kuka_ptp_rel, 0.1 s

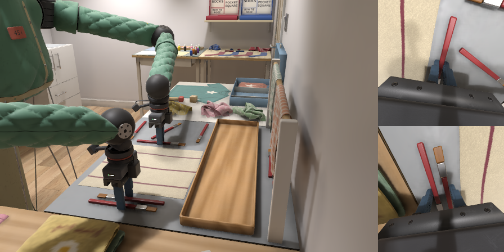R joints 64 71 -87 116 -108 74 -127, 625 -418 14, 1 0 -100, 10 100 0, 42. L joints 76 25 -101 107 -107 78 -101, 644 -48 13, 0 -1 -100, 10 100 -1, 11. Torso joints 716. Base. Camera 875 -1063 494, -11 92 -38, 99 12 -1

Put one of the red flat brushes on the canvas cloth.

R: GRIP(37.9)
L: GRIP(9.1)
